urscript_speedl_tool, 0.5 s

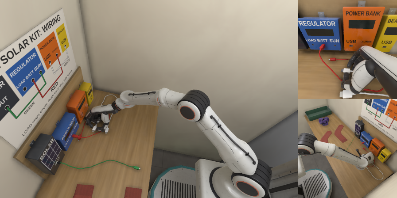R -193 891 476, -22 83 -52, -93 -2 36, 11, tips 24 44 155, 25 90 157, 9 62 105, -14 57 94, -30 56 85. Camera 892, 12 75 65, 99 -16 0

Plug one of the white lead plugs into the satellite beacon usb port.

speedl(in_tool([-0.001, 0.000, 0.000, 0.00, 0.00, 0.00]), a=5)
rq_move(248)
set_thumb([0.001, 0.004, -0.002])
set_index([0.001, -0.009, -0.001])
set_middle([0.000, 0.000, 0.000])
set_ring([0.000, 0.000, 0.000])
set_little([0.000, 0.000, 0.000])
